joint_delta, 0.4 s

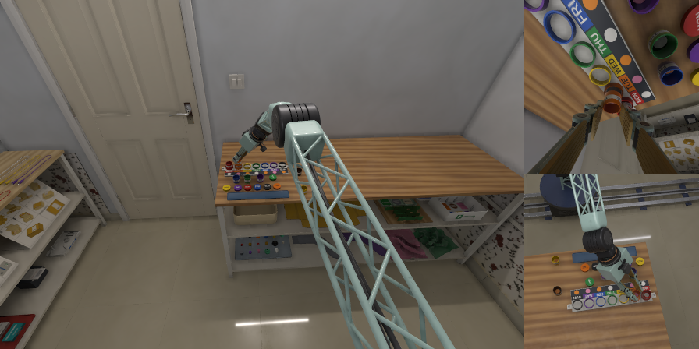R joints -7 77 44 39 39 110, 1217 270 83, 37 44 -82, -77 64 0, 37. Torso joints 208. Camera 66 204 870, 78 -5 -62, -6 -100 0

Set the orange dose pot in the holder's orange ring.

R500508498505496494495
